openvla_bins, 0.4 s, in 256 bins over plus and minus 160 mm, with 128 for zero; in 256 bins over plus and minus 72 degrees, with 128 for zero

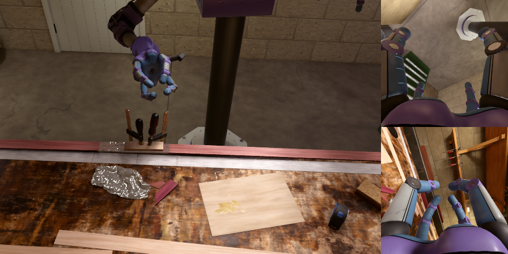R -101 -123 1053, 24 59 -77, -81 -32 -50, 38, tips 0 -31 179, 27 0 178, 0 27 178, -27 0 178. L 624 -531 1377, -4 72 69, -99 8 -14, 195, tips 0 110 179, 110 0 179, 0 -110 179, -110 0 179. Camera 942, 4 -72 -69

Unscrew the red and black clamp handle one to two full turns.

123 141 131 154 155 135 52 128 129 127 128 128 128 128 128 128 128 128 128 128 128 128 128 128 128 255 128 128 128 128 128 128 128 128 128 128 128 128
